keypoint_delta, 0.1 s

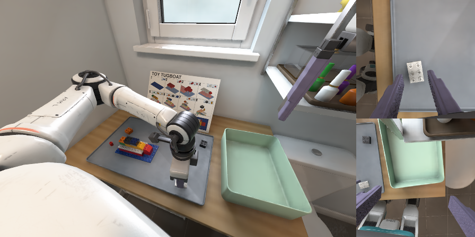R 281 151 161, 0 100 0, 85 0 -52, 128. L 13 452 198, 0 100 0, 17 0 99, 46. Base. Head 31 40. Camera 510, 0 64 77, 100 0 0

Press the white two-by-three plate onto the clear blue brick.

R500500500 L500502500499500500501500500
